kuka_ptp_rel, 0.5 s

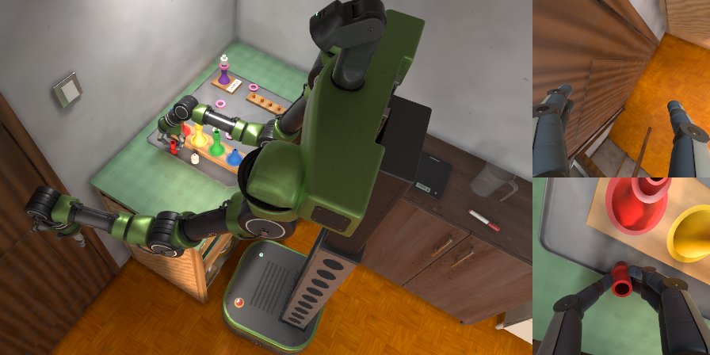R joints -2 14 80 17 -58 153, 620 -176 50, 0 0 -100, -91 -41 0, 18, tips 0 -18 146, 12 18 147, -12 16 148. L joints 12 35 64 0 -111 0, 707 354 145, 47 10 -88, -86 -18 -48, 126, tips 0 75 145, 12 -74 147, -12 -74 147. Torso joints 718. Base. Camera 4 596 1325, 14 -53 -84, -92 -39 9

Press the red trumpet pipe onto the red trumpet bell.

R: PTP_REL {A1 0.84, A2 0.34, A3 7.10, A4 -0.63, A5 -7.36, A6 1.57}
R: GRIP(2.4)
R: SET_thumb({thumb_x 0.0, thumb_y 2.8, thumb_z -1.5})
R: SET_index({index_x 0.0, index_y -1.5, index_z -1.3})
R: SET_middle({middle_x 0.0, middle_y -0.2, middle_z -1.1})
L: PTP_REL {A1 0.00, A2 -0.02, A3 0.05, A4 0.00, A5 -0.02, A6 0.00}
